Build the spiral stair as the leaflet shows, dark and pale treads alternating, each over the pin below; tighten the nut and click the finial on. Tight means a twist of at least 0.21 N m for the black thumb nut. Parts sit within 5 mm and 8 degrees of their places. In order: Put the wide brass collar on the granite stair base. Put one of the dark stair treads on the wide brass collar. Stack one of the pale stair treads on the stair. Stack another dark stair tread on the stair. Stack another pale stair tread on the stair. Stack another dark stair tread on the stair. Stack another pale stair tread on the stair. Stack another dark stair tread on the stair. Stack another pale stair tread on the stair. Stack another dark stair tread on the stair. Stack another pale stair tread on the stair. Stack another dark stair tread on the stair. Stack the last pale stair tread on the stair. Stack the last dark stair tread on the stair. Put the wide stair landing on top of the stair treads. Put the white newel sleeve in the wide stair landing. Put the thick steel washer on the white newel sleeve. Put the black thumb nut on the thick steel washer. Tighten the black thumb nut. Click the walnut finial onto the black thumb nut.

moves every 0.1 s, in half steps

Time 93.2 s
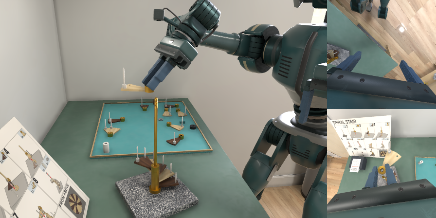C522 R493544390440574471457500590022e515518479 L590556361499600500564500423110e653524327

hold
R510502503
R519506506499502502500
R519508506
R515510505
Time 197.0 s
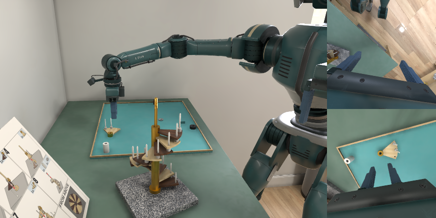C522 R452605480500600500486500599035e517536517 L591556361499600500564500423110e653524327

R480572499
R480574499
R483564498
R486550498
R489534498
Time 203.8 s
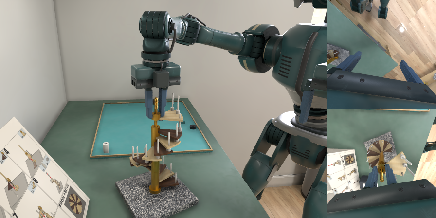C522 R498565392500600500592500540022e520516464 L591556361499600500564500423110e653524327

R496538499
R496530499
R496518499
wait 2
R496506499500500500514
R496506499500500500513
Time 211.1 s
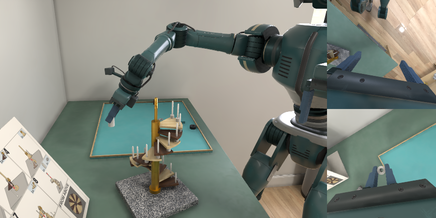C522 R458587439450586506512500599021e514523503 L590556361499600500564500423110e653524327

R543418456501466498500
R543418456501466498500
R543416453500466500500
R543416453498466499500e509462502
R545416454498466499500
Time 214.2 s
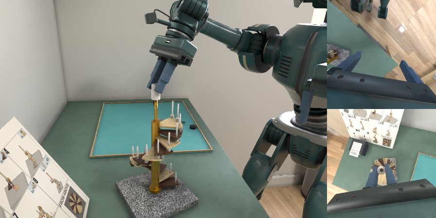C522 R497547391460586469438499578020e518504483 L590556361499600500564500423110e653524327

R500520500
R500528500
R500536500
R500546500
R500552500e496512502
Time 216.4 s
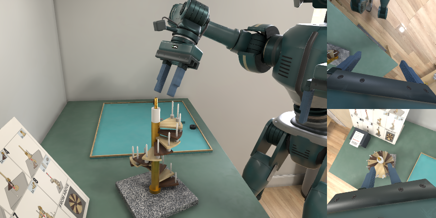C522 R503551398466587464426499568035e517506495 L590556361499600500564501423110e653524327

R515492602515474489500
R505520607517482486500
R500536608520486486500
R497544608520486486500
R495546607520488489500e518528571
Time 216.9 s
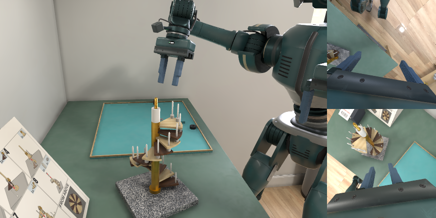C522 R506553429484595473414500550038e519513517 L590556361499600500564501423110e653524327

R495546607519488490500
R497544605515488492500
R495544604514488493500
R494546603510488495500
R495548601508488497500
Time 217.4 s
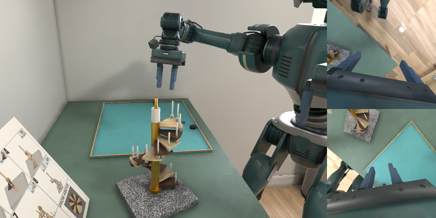C522 R504564455493598484409500541038e528524537 L590556361499600500564501423110e653524327

R496548600507488498500
R495546598504488498500
R495548598501488498500
R495548598500488500500
R496548597499488502500e576544552
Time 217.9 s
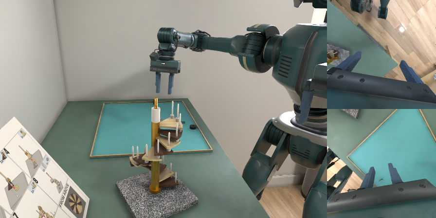C522 R503579485496599486404500529038e545536555 L590556361499600500564501423110e653524327

R496550597496490502500e577546542
R494550595496490502500
R496550594493488502500
R496552594493488502500
R496552594493488502500e558526515
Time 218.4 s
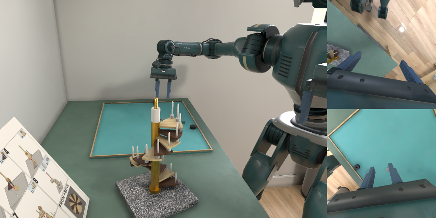C522 R502593511496598480402500519038e565545564 L590556361499600500564500423110e653524327

R496548591493488502500e549524510
R496540578493490502500e534516506
R498532561494492500500e521510503
R498518533
R499506510
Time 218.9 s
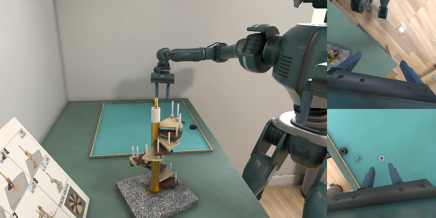C522 R501602529497597474401500510038e574549566 L590556361499600500564500423110e653524327

hold
hold
R498526493
R497552485
R496568480e488508495
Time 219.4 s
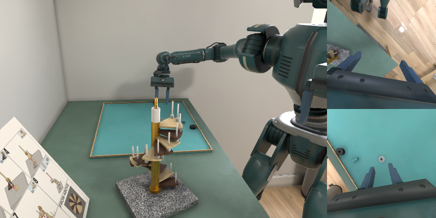C522 R501608528498597475401500511038e573549566 L590556361499600500564500423110e653524327

R496570480e484508494
R497560485e485504495
R499548489e488506495
R498534490
R498524493
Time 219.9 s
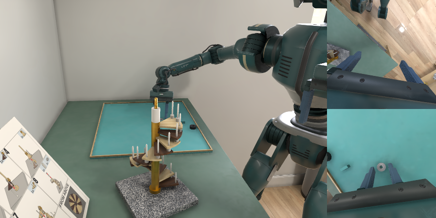C522 R500623524498597474401500511038e569551564 L590556361499600500564500423110e653524327

R500512497
hold
hold
R500502500500500500462
hold
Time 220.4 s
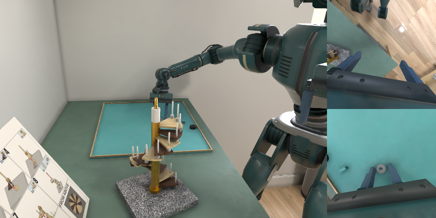C522 R500625523497597474401500511033e568551564 L590556361499600500564500423110e653524327

hold
hold
hold
hold
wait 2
R500470500
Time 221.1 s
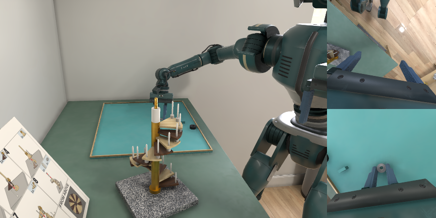C522 R500625523497597474401500511024e568551564 L591556361499600500564500423110e653524327

R501436496e512494505
R501416480503500500500e503492503
R500412460508500499500e487486500
R499424436513500498500e461478493
R501436419515500497500e438470483
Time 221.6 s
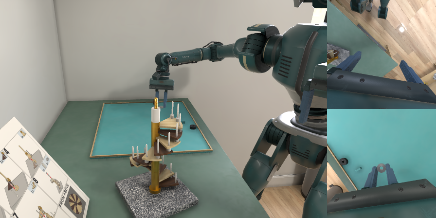C522 R500605515497598480401500511024e566547564 L590556361499600500564500423110e653524327

R501442413518500497500e426466476
R499444412517500499500e421462469
R500444411515500497500e418458461
R502444409514500496500
R500442408511500499500
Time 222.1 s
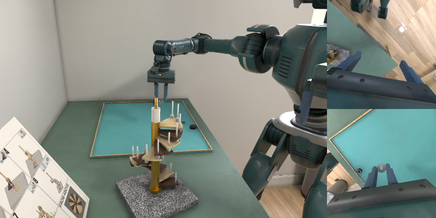C522 R500589491500600496401500511024e544536554 L590556361499600500564500423110e653524327

R500442411508500499500
R500442411
R500442408e445450435
R501442406497500500500e452446433
R500442408494500500500e461452435
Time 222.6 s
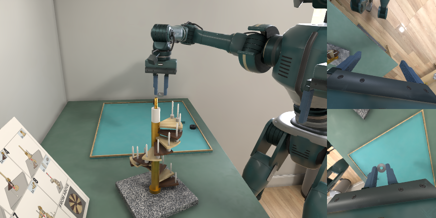C522 R500573466500600499401500511024e527523536 L590556361499600500564500423110e653524327

R500442405489500501500e468458436
R500440405486500501500
R500440405485500503500
R501440403482500503500
R501444401482500503500
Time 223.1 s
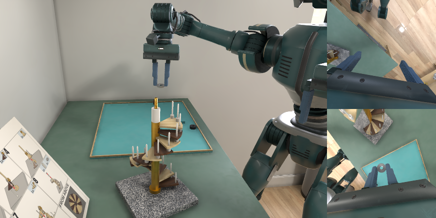C522 R501556439499599487401500511024e520513518 L590556361499600500564500423110e653524327

R499452399483500501500
R499462397486500501500e492468427
R502472393487500502500
R502484391
R501494395494500500500
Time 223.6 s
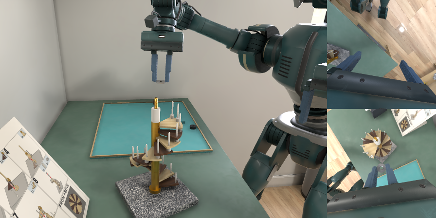C522 R501547410498597476401500511024e518505496 L590556361499600500564500423110e653524327

R499500409
R499504431
R500502463
R499502489
hold
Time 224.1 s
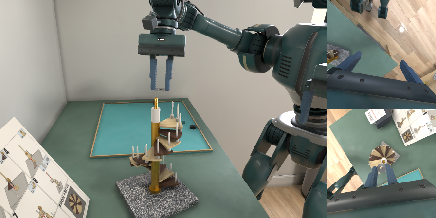C522 R501547395497597474401500511024e518505482 L590556361499600500564500423110e653524327

hold
R494502495
R491504489
R489510488
R491512492
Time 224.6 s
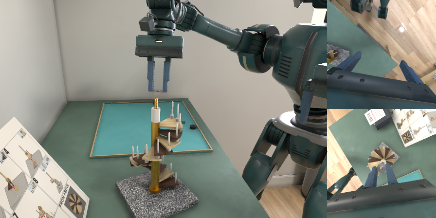C522 R499548393498597474401500511024e518506479 L590556361499600500564500423110e653524327

R495512496
R498510499
R500510500
R500508500
R500510500
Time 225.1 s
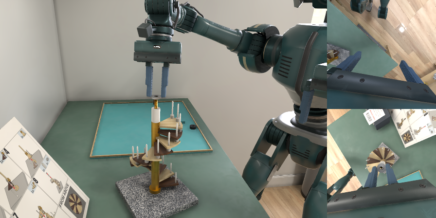C522 R499551393497597474401500511024e518507479 L590556361499600500564500423110e653524327

R500512500
R500518500
R500522500
R500520500
R499522502
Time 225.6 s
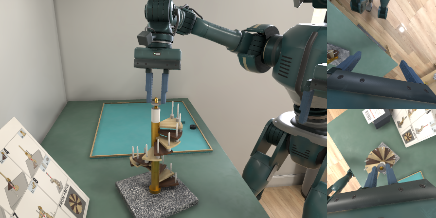C522 R499556392497597474401500511024e517509479 L590556361499600500564500423110e653524327

R499522502
R499518502
hold
R502510501
hold
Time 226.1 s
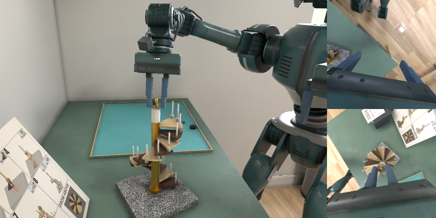C522 R499558392497596473401500511024e517510480 L591556361499600500564500423110e653524327

hold
R499510502503500500514
hold
hold
hold
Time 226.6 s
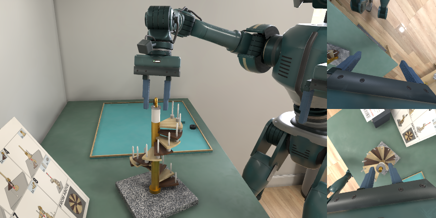C522 R498559393497597475401500511038e517510480 L590556361499600500564500423110e653524327

hold
hold
R502468507500488500500
R503438518500478500500
R507426532500470500500
R510432543500464500503e505474531
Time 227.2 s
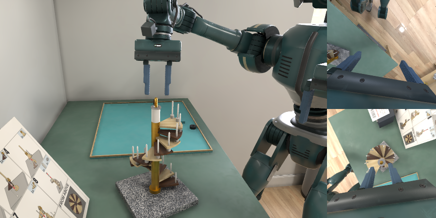C522 R499549396501597474400500497038e517507482 L590556361499600500564500423110e653524327

R514454557500462500500
R519480569500462500500
R525510582501464498500
R528532590501466498500
R528546593501466498500
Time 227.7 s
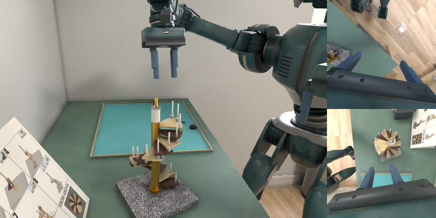C522 R504544414508597476406500465041e517509501 L590556361499600500564501423110e653524327

R527550594500466500500
R528552593500466500500
R530554594501466498500
R528556593501468498500
R527556592501468498500
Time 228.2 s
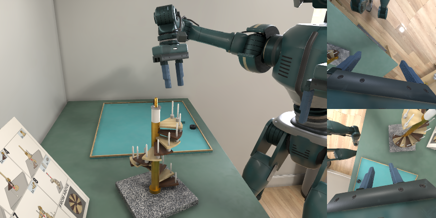C522 R513560442516597480424499435041e521520525 L590556361499600500564501423110e653524327

R528556590501468498500
R528558590501468498500
R528558590503468500500
R527560589503468500500
R527560589500468500500
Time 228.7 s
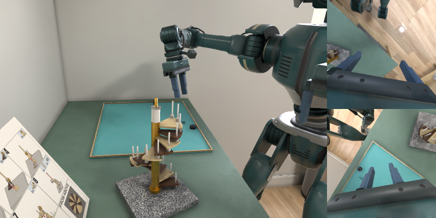C522 R520576467522597486447500415041e533530545 L590556361499600500564501423110e653524327

R527560589500470500500
R527560589501470498500e568526553
R527562589501468498500e570524550
R525562587500468500500e571522543
R525560585502470501500e569516536
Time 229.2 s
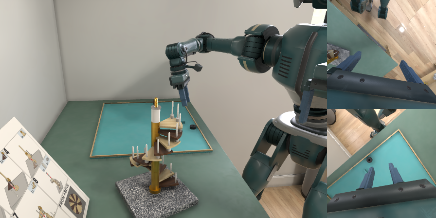C522 R528593491525597493474499403041e553537560 L590556361499600500564501423110e653524327

R524552573503474500500
R518538555501480498500
R508520531500488500500
R502506510
hold
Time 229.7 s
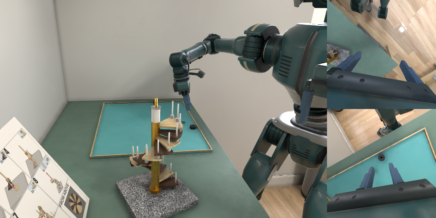C522 R532601504526597497490500401041e563538564 L590556361499600500564500423110e653524327

hold
R506526500
R514554499
R520570499e494500498
R520572499e491500498
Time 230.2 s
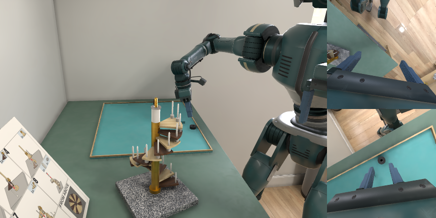C522 R534611503526597497490500401041e562538564 L590556361499600500564500423110e653524327

R517562499e487500494
R513548500
R508534499
R506524500
R503514500
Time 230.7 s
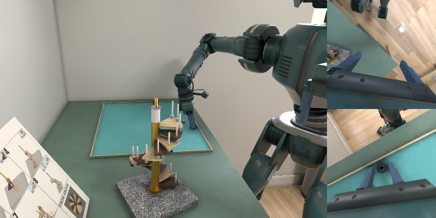C522 R538623503526597497490500401041e558537562 L590556361499600500564500423110e653524327

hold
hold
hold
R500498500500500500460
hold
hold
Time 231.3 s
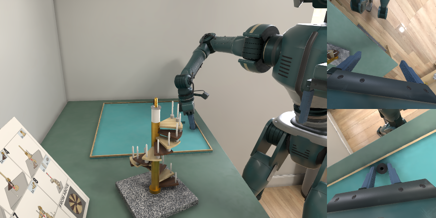C522 R538624503526597497490500401029e558537562 L590556361499600500564500423110e653524327

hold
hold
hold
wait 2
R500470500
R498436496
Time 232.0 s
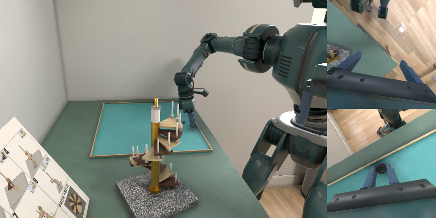C522 R538619503526597497490500401029e560537563 L590556361499600500564500423110e653524327

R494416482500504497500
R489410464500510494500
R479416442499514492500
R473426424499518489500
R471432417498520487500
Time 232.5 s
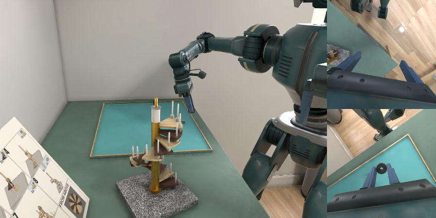C522 R533597489531595493478500403029e553536560 L590556361499600500564500423110e653524327

R470434416496520486500
R470434416496520489500
R470434416497520492500
R470434416497520495500
R468434417497520497500
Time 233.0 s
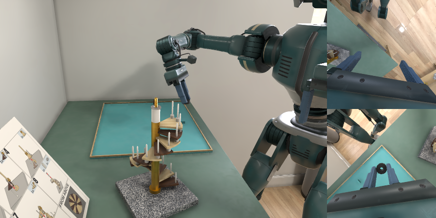C522 R524579466537592484460500409029e534531545 L590556361499600500564500423110e653524327

R468434417499520502500e453468441
R468436417500522503500
R468436417502522504500
R470436419503520505500
R470436419503520508500
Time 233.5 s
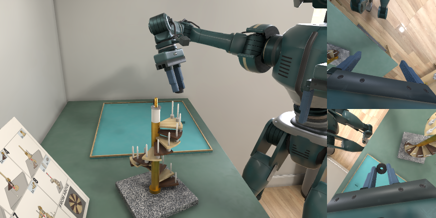C522 R515561443530593479442501418029e522522527 L590556361499600500564500423110e653524327

R468436417505520510500
R467440416505518510500e479450414
R466448413506518508500
R465458409506518508500
R463470405505518507500
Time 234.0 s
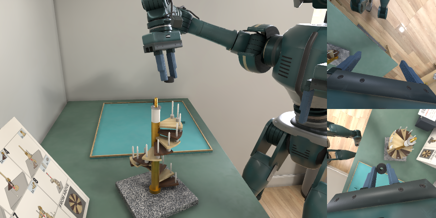C522 R506547419520596481429501430029e517510503 L590556361499600500564500423110e653524327

R461482401502516504500
R463492402500514503500
R468502414500510503500
R474506435499506502500
R485506466
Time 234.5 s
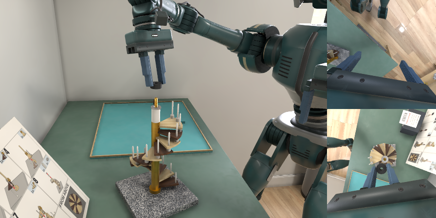C522 R498545397517597480422500437029e519507476 L590556361499600500564500423110e653524327

hold
hold
R499500502
R498500499
R501502490
